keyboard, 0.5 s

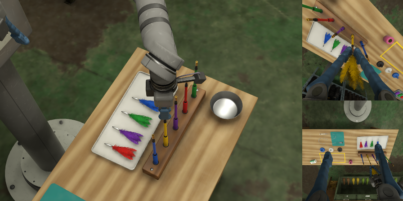R -358 747 526, 0 100 0, 33 0 94, 124. L -9 1026 540, 0 100 0, -1 0 -100, 5. Camera 1292, -4 87 49, 100 5 0

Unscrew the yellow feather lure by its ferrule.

L> s1 q60 x5
